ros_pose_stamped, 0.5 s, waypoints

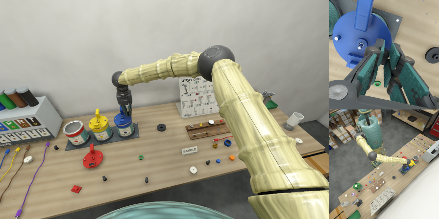R 783 225 189, 0 0 -100, 22 -98 0, 11. Base. Camera 133 -1 816, 73 0 -68, -1 -100 0
pose: {position: {x: 0.7828, y: 0.2251, z: 0.1887}, orientation: {x: 0.994, y: 0.110, z: -0.001, w: 0.001}}
gripper: {position: 0.0111}
base: {forward: 0.0000, left: 0.0000, turn_left: 0.000}

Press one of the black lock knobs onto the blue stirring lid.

pose: {position: {x: 0.7834, y: 0.2254, z: 0.1755}, orientation: {x: 0.994, y: 0.110, z: -0.001, w: 0.001}}
gripper: {position: 0.0003}
